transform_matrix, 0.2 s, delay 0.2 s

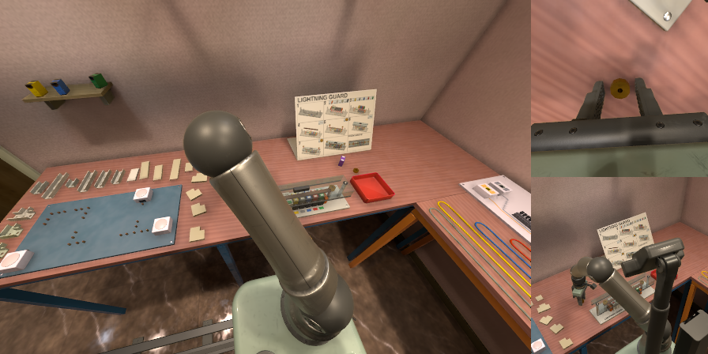R 517 126 14, 0 -1 -100, -63 77 0, 40. Base. Head -12 49. Camera 9 134 632, 65 -13 -75, -20 -98 0
matrix: -0.773 -0.634 -0.001 0.517 -0.634 0.773 -0.006 0.126 0.005 -0.004 -1.000 0.014; gripper: 0.040
base: 0.000 0.000 0.000
head: -0.201 0.850

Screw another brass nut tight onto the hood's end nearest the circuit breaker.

matrix: -0.773 -0.634 0.001 0.517 -0.634 0.773 0.003 0.126 -0.002 0.002 -1.000 0.013; gripper: 0.000
head: -0.200 0.850
